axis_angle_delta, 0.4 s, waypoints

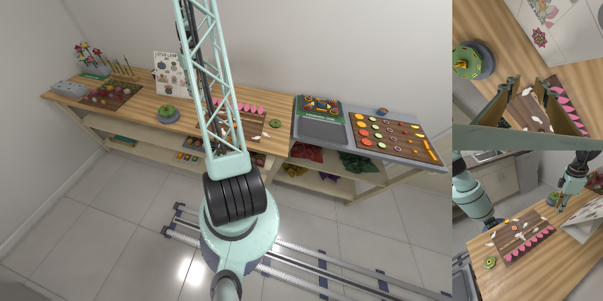R 495 -688 131, -4 9 -100, -65 -76 -5, 44. Base. Camera 2 141 745, 18 -55 -81, -95 -31 0

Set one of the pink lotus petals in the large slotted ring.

position: -7.3 -7.0 -2.6; rotation: 0.02 0.08 -1.00 41.1
base: 0.0 0.0 0.0
